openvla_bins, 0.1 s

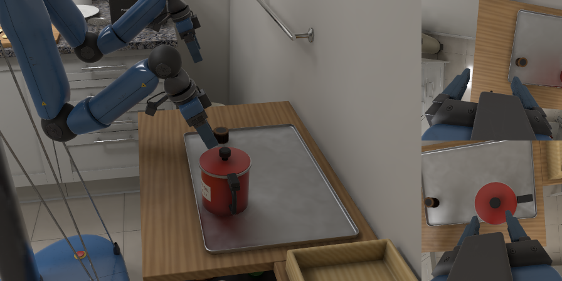R -7 -12 1167, 42 72 55, 22 50 -84, 60. L -47 -289 1550, 35 79 51, 9 51 -85, 94. Base. Camera 802, -1 -86 -52

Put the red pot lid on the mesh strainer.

114 124 126 132 133 120 163 128 128 128 128 128 128 255 128 128 128
